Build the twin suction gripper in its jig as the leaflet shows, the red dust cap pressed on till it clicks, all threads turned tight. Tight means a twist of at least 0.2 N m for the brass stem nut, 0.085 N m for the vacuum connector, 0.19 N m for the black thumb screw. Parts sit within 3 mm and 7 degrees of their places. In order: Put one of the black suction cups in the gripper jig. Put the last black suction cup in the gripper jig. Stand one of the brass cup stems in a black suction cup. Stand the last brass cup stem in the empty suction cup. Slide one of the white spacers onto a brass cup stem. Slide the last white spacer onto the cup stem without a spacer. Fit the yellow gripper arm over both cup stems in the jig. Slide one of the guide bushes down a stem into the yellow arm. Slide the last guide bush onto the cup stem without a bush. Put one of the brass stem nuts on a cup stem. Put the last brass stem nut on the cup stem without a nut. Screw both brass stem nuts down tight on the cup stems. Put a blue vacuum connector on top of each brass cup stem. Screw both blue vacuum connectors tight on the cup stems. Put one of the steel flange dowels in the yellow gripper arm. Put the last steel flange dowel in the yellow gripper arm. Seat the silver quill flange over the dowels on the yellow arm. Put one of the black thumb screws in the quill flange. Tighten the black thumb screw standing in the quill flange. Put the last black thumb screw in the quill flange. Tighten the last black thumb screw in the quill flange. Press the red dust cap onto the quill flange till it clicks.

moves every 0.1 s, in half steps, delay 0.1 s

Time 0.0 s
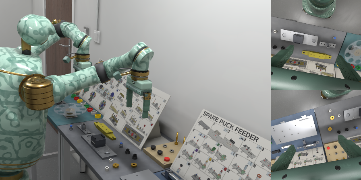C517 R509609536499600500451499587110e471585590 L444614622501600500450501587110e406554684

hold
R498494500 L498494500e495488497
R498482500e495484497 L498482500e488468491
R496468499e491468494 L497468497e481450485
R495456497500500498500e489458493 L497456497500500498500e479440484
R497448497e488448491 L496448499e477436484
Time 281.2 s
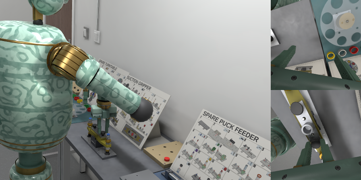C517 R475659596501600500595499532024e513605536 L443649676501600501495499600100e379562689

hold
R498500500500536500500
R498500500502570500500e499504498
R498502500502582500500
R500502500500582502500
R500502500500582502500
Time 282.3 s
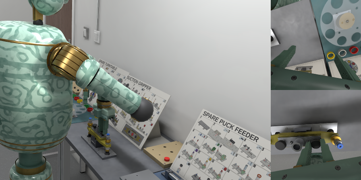C517 R475659596501600500553500415024e513605536 L443649676501600501495499600100e379563689

R498502500500584502500
R500502500500584502500e499504498
R500502500500584500500
R500502500500584500500
R500502500500584500500
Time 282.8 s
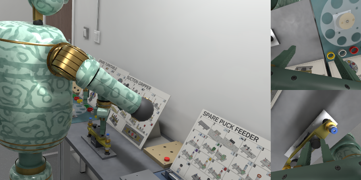C517 R475660596501600500478500402024e514604536 L443649676501600501495499600100e379563689

R500502500500584500500
R500500502500584500500
R500500502500586500500e498502500
R500500500500584500500
R500500500500584500500
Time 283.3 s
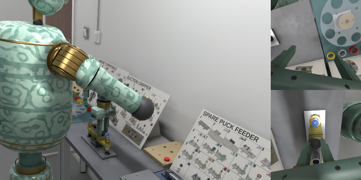C517 R475660596500600500420500439024e514604536 L443649676501600501495499600100e379562689

R502500500500584500500
R502500500500584500500
R502500500500584498500e498502500
R500500500500586498500
R500500500500584500500
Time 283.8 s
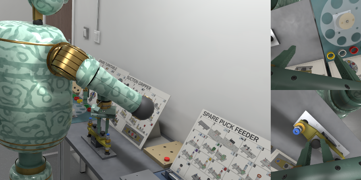C517 R475660596501600500401501512024e514603536 L443649676501600501495499600100e379562689

R500500500500584500500
R500500498500584500500
R500498498500584500500
R500498500500584500500e500502498
R500498500500580500500
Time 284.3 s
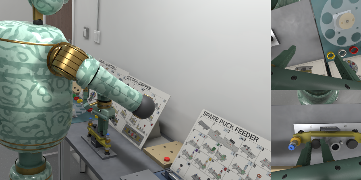C517 R475660596501600500438501578024e514602537 L443649676501600501495499600100e379562689

R500500500500550500500
hold
R498500500500504500500
hold
hold
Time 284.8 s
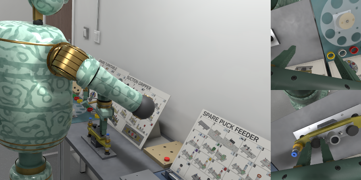C517 R475660596501600500464500593024e514603537 L443649676501600501495499600100e379562689

R498500500500500500510
hold
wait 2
R500498500
R500490500
R504482499
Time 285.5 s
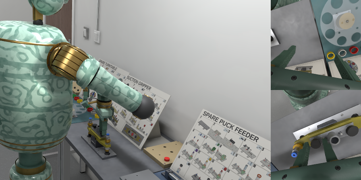C517 R475660596501600500464501593034e515602537 L443649676501600501495499600100e379562689

R522478493
R545476485500502500509
R572484477500506500500
R592496472500514500500
R603506468500522500500
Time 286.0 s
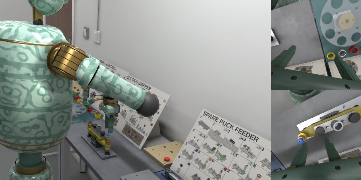C517 R484655594501600500466500594043e518598531 L443649676501600501495499600100e379562689

R603510468500528500500
R602514470500532500500
R602518470500536500500e500496452
R602522470500536498500
R603524468500536498500
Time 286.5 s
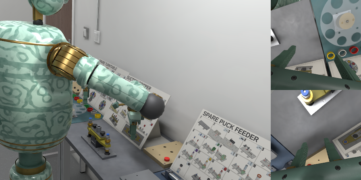C517 R512658585500600500492500600043e521594515 L443649676501600501495499600100e379563689

R601526470500534498500
R600530472500530500500
R596534473500522500500
R587536475500516498500
R565538479
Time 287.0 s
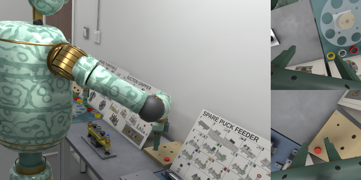C517 R539666577500600500521500598043e520594510 L443649676501600501495499600100e379562689

R542536488
R520524495
hold
hold
hold
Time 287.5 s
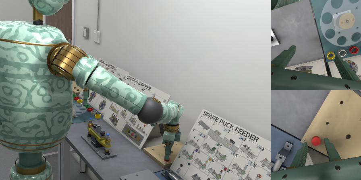C517 R550673573500600500524500597043e519596512 L443649676501600501495499600100e379562689

hold
hold
R500498502
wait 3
R498512501
R498524501
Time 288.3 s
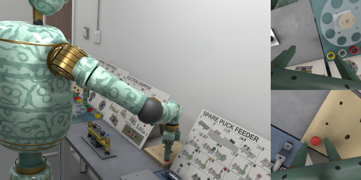C517 R550673574501600500524500597043e519596512 L443649676501600501495499600100e379563689

R498522500
R500510498500500500476
hold
hold
hold
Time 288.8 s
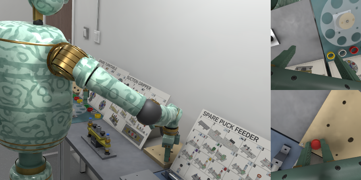C517 R549677574500600500524500597024e518598513 L443649676501600501495499600100e379563689

R500498500
R500488500
R496478501500500500490
R471470501
R444466500
R419462510500490500500
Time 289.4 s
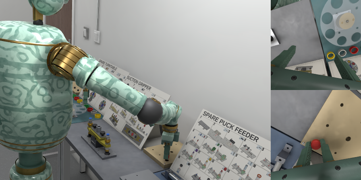C517 R547673574501600500524500597024e519597511 L444649676501600501495499600100e379563689

R401460522500478502500
R393458533500464502500
R391460538500454502500
R390460544500448502500
R392462545500446502500
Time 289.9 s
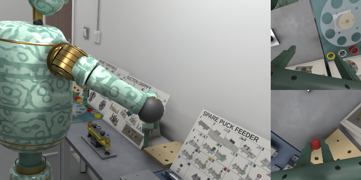C517 R522662581501600500500500600024e520595510 L443649676501600501495499600100e379563689

R391464547500444500500
R393466549500444500500
R393468549498448500500
R393470549498454501500
R395476550500464502500
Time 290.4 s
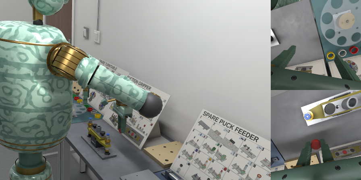C517 R493653594501600500451500587024e520596528 L443649676501600501495499600100e379563689

R401484547502474500500
R420498539502486500500
R441510528e471518548
R469510515e482516522
Re492508506
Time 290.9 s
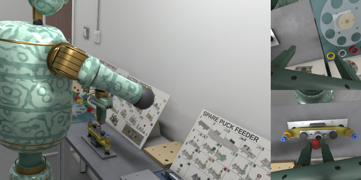C517 R470651606501600500435500576024e513598549 L443649676501600501495499600100e379562689

hold
hold
hold
hold
R500504498
R500508498
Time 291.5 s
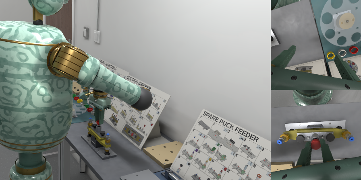C517 R469652606501600501435500576024e512599549 L443649676501600501495499600100e379563689

R499508498
R498508500
R500510500
R500510500
hold
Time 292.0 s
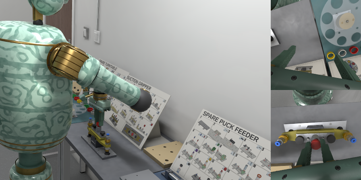C517 R469654606500600501435500576024e512600549 L443649676501600501495499600100e379563689

hold
R500496500
R500486500
R500486500
R499492498
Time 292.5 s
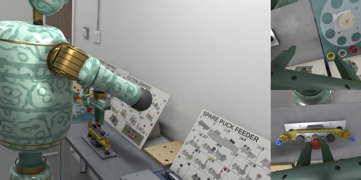C517 R469652606500600501435500576024e512599549 L443649676501600501495499600100e379563689

hold
hold
R502502500
R502506500
R500508500
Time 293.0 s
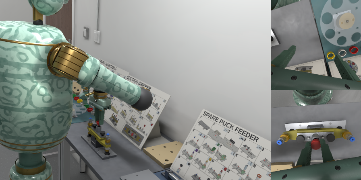C517 R469653606500600501435500576024e512599549 L443649676501600501495499600100e379563689

R500508500
R500510500
R500510500
hold
hold
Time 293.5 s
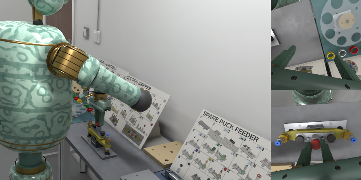C517 R469654606501600501435500576024e512600549 L443649676501600501495499600100e379562689

R500508500
hold
R500506500
R500496500
R500486500
R500486500
hold
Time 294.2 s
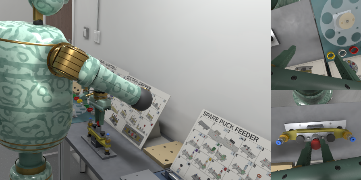C517 R469652606500600501435500576024e513599549 L443649676501600501495499600100e379563689

hold
hold
R499502498
R497506497
R497508497
R498508500
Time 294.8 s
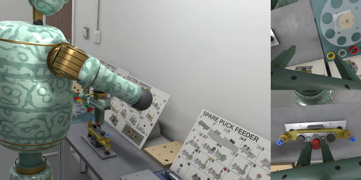C517 R469653606500600501435500576024e512599549 L443649676501600501495499600100e379563689

R498508500
R498508500
hold
R499508498
hold
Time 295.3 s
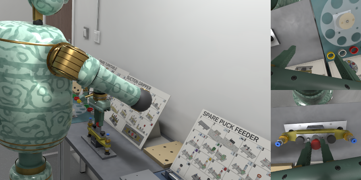C517 R469654606501600501435500576024e512600549 L443649676501600501495499600100e379563689

R498500500
hold
R500502500
R500506500
R500508500
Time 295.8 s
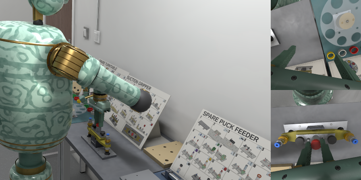C517 R469655606501600501435500576024e512600548 L443649676501600501495499600100e379563689

R500512500498500500500
R500512500
R500514500
hold
R500512500
R500508502e495512495
